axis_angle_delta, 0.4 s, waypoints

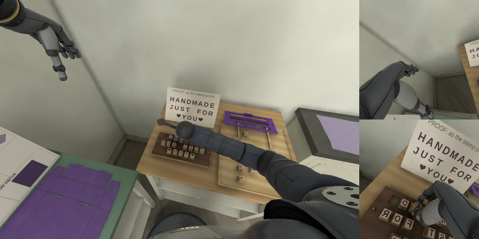R 514 -87 48, 2 24 -97, 88 -46 -10, 5, tips 16 32 124, 17 59 126, 6 45 63, -10 42 56, -22 41 51. L 537 203 474, 0 0 -100, -100 0 0, 96, tips 15 12 123, 21 -106 124, 4 -106 125, -13 -107 122, -28 -104 102. Base. Camera 125 -16 665, 63 -13 -77, -21 -98 0

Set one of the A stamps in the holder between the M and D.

right position: 0.0 0.2 -0.6; rotation: -1.00 0.03 0.09 5.4; gripper: 0.0; thumb: 0.4 1.7 -0.6; index: 0.2 -1.7 -0.6; ring: 0.0 0.0 0.0; little: 0.0 0.0 0.0
left position: 0.1 0.0 0.1
base: 0.0 0.0 0.0
